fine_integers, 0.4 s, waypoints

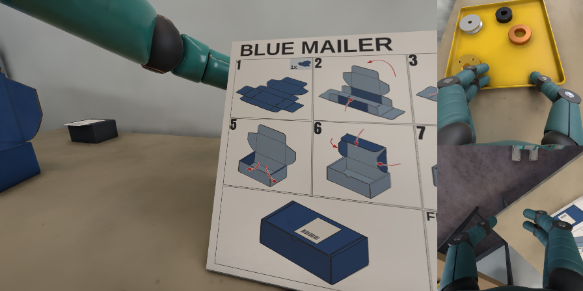R 368 -305 942, -1 13 -99, -1 99 13, 44, tips 0 -31 145, 12 30 147, -12 30 146. L 713 174 804, 45 -54 -71, -83 -54 -12, 69, tips 0 43 144, 12 -43 145, -12 -43 145. Base. Head 46 18. Camera 164 67 981, 66 68 -31, 72 -70 0
36775,-30539,94191,146,-31301,-2061,4397,0,-3121,14538,1152,2985,14666,-1151,2987,14644,71330,17449,80372,23300,-13393,10365,6907,0,4329,14415,1152,-4284,14508,-1151,-4292,14536,0,0,0,7986,3128

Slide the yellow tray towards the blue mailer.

36798,-30531,94224,145,-31302,-2057,4436,0,-3125,14525,1152,3014,14669,-1151,2909,14660,70896,18150,80172,23336,-13527,10312,7196,0,4571,14422,1151,-4338,14467,-1152,-4282,14540,30,-32,-5,7983,3128
